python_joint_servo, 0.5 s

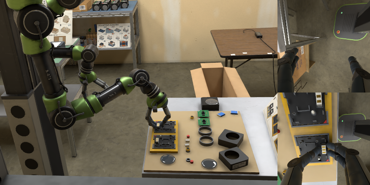R joints -31 -1 109 -19 -73 -151, 466 -33 975, 0 0 -100, -100 -3 0, 16, tips 0 -17 146, 12 16 146, -12 16 147. L joints 0 -57 145 0 -108 0, 137 221 981, 34 0 -94, -94 0 -34, 126, tips 0 75 145, 12 -74 147, -12 -74 147. Torso joints 761. Base. Camera 570 -1277 1762, -13 88 -45, 99 11 -6
right.servo_j([-0.535, -0.022, 1.910, -0.336, -1.272, -2.640])
right.gripper.move(0.016)
right.move_thumb(0.000, -0.017, 0.146)
right.move_index(0.012, 0.016, 0.146)
right.move_middle(-0.012, 0.016, 0.147)
left.servo_j([0.005, -0.991, 2.524, 0.000, -1.888, -0.008])
left.gripper.move(0.126)
left.move_thumb(0.000, 0.075, 0.145)
left.move_index(0.012, -0.074, 0.147)
left.move_middle(-0.012, -0.074, 0.147)
torso.move(0.761)
base.move(0.000, 0.000, 0.000)

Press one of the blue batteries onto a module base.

right.servo_j([-0.535, -0.002, 1.981, -0.328, -1.358, -2.671])
right.gripper.move(0.017)
right.move_index(0.012, 0.017, 0.146)
